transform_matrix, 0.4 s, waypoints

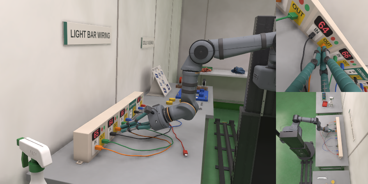R 193 -638 45, 1 -91 -41, 1 -41 91, 6. Base. Camera 1197 -297 442, -94 -27 -21, -28 96 4
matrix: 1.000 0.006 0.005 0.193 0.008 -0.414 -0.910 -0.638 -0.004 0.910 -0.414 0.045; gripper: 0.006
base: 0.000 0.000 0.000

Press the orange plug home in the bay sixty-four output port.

matrix: 1.000 0.007 0.006 0.192 0.008 -0.409 -0.913 -0.654 -0.004 0.913 -0.409 0.047; gripper: 0.000
